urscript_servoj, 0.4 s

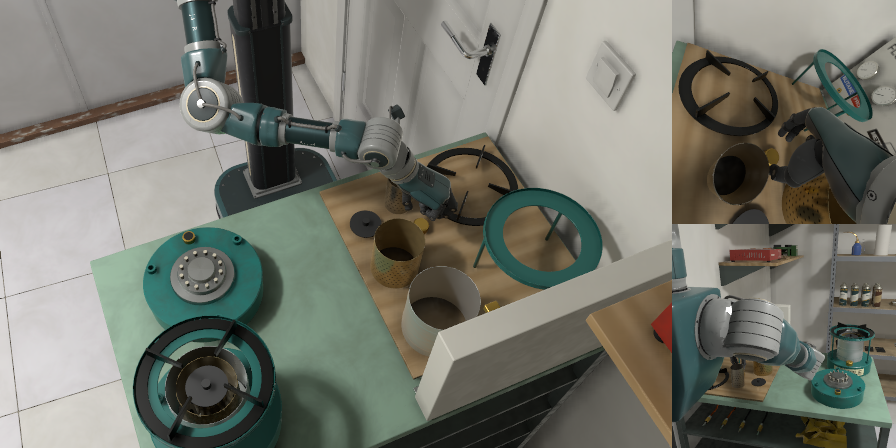R joints 53 14 -64 77 55 -59 -5, 583 113 73, -1 0 -100, 53 85 -1, 46, tips 15 16 124, 24 77 126, 6 77 125, -10 40 66, -21 39 59. Torso joints 804. Base. Camera 1228 -383 1212, -50 23 -84, 38 92 3
servoj([0.9337, 0.2392, -1.1111, 1.3447, 0.9669, -1.0281, -0.0939])
rq_move(133)
set_thumb([0.015, 0.016, 0.124])
set_index([0.024, 0.077, 0.126])
set_middle([0.006, 0.077, 0.125])
set_ring([-0.010, 0.040, 0.066])
set_little([-0.021, 0.039, 0.059])
set_torso([0.804])
set_base([0.000, 0.000, 0.0000])

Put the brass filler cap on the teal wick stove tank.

servoj([0.9226, 0.2356, -1.1119, 1.3155, 0.9708, -1.0057, -0.1199])
rq_move(132)
set_ring([-0.010, 0.040, 0.067])
set_little([-0.022, 0.039, 0.059])
set_base([0.000, 0.000, -0.0001])
